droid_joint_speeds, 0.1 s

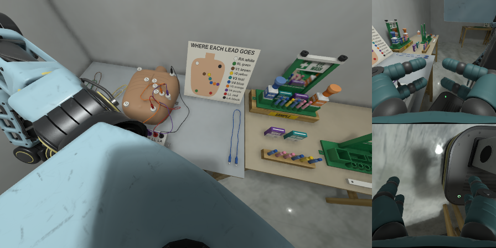R joints -43 7 0 58 -163 19 75, -52 -290 510, -5 0 -100, -5 100 0, 112, tips 19 -66 131, 19 66 131, -19 66 131, -19 -66 131. L joints 3 106 -127 114 23 96 59, 18 302 1032, 59 -80 -6, -80 -59 0, 22, tips 19 19 109, 19 -19 109, -19 -19 109, -19 19 109. Torso joints 759. Base. Head 40 62. Camera 98 43 1440, 36 30 -88, 64 -77 0

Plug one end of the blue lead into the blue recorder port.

[0.00, 0.00, 0.00, 0.00, 0.01, 0.00, 0.00, 0.00, 0.000, 0.000, 0.000, 0.000, 0.000, 0.000, 0.000, 0.000, 0.000, 0.000, 0.000, 0.000, 0.14, 0.09, 0.80, 0.08, -0.74, -0.25, 0.86, 0.80, 0.000, 0.000, 0.000, 0.000, 0.000, 0.000, 0.000, 0.000, 0.000, 0.000, 0.000, 0.000, 0.000, 0.000, 0.000, 0.00, 0.00, 0.00]
